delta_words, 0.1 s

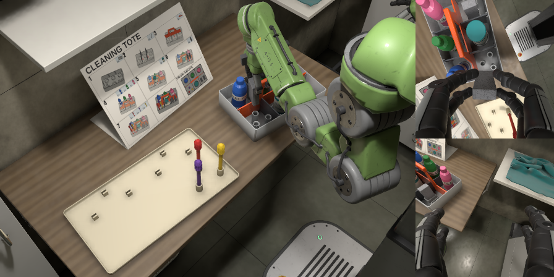R 573 945 1201, -64 67 39, 36 -18 91, 126, tips 18 -74 147, 18 74 147, -18 74 147, -18 -74 147. L 147 980 945, 12 99 11, 29 7 -95, 21, tips 18 20 145, 18 -17 144, -18 -26 146, -18 27 146. Base. Camera 1204, 0 80 60, 100 1 0

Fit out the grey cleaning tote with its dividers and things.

R right 0 tipaway 0i500500500m500500500 L right 46 up 5 away 29 tipaway 1 ccw 4 tipright 1 close 1t500500500i500500500m500508498r500492498 B500500500
